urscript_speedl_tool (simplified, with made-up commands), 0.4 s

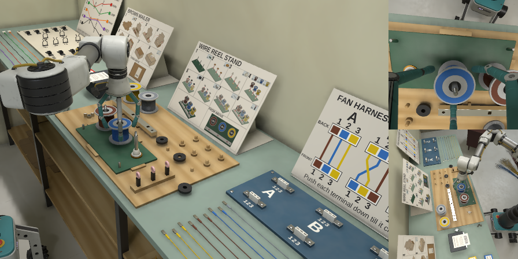R -219 683 1156, -2 100 6, -19 -6 98, 92, tips 0 -52 199, 45 26 199, -45 26 200. Base. Camera 747, 2 50 86, 100 -5 0

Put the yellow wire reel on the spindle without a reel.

speedl(in_tool([-0.002, 0.030, -0.144, 0.00, 0.00, 0.00]), a=5)
rq_move(120)
set_thumb([0.000, 0.000, 0.000])
set_index([0.000, 0.000, 0.000])
set_middle([0.000, 0.000, 0.000])
set_base([0.000, 0.000, 0.000])
